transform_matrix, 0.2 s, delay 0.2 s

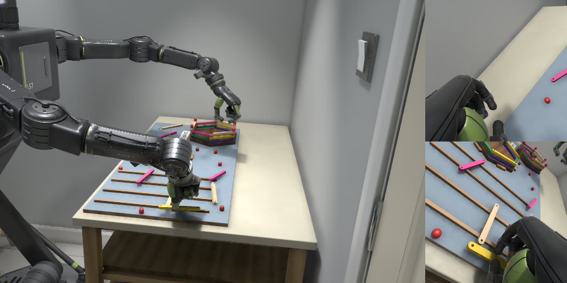R 589 -222 32, 0 0 -100, 1 100 0, 1, tips 17 34 106, 19 57 108, 6 44 64, -10 41 57, -21 41 52. L 674 237 139, -4 -11 -99, -93 37 0, 8, tips 17 -30 107, 18 -64 108, 6 -44 74, -10 -40 66, -21 -39 60. Base. Camera 760 -1135 557, -9 94 -34, 99 11 5
right matrix: -1.000 0.007 0.003 0.589 0.007 1.000 0.004 -0.222 -0.003 0.004 -1.000 0.032; gripper: 0.001; thumb: 0.017 0.034 0.106; index: 0.019 0.057 0.108; middle: 0.006 0.044 0.064; ring: -0.010 0.041 0.057; little: -0.021 0.041 0.052
left matrix: -0.368 -0.929 -0.043 0.674 -0.922 0.371 -0.107 0.237 0.115 0.000 -0.993 0.139; gripper: 0.008; thumb: 0.017 -0.030 0.107; index: 0.018 -0.064 0.108; middle: 0.006 -0.044 0.074; ring: -0.010 -0.040 0.066; little: -0.021 -0.039 0.060
base: 0.000 0.000 0.000

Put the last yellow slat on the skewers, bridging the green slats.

right matrix: -0.975 0.220 0.001 0.558 0.220 0.975 0.001 -0.166 -0.001 0.001 -1.000 0.061; gripper: 0.000; thumb: 0.018 0.039 0.104; index: 0.020 0.052 0.106; middle: 0.006 0.045 0.062; ring: -0.010 0.042 0.057; little: -0.022 0.042 0.051
left matrix: -0.368 -0.929 -0.043 0.674 -0.923 0.371 -0.107 0.237 0.115 0.000 -0.993 0.139; index: 0.018 -0.063 0.108; middle: 0.007 -0.043 0.074; little: -0.022 -0.039 0.059
